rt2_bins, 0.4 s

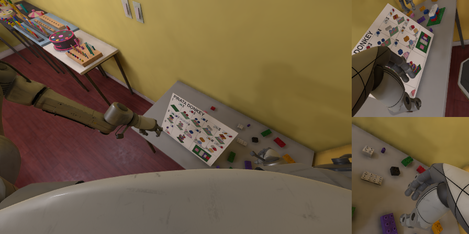R 237 -480 121, -1 1 -100, 58 -81 -1, 38, tips 14 23 134, 26 77 135, 7 78 135, -11 44 71. L 394 108 198, 0 0 -100, 0 100 0, 42, tips 14 -22 134, 26 -80 135, 7 -80 135, -11 -43 71. Base. Camera 120 -6 851, 50 -3 -87, -7 -100 0

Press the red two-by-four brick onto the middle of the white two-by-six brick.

0 168 61 123 127 128 111 160 128 128 128 128 128 128 128 128 128 128 128 128 128 128 128 128 128 128 151 128 128 128 128 128 128 128 128 128 128 128 128 128 128 128
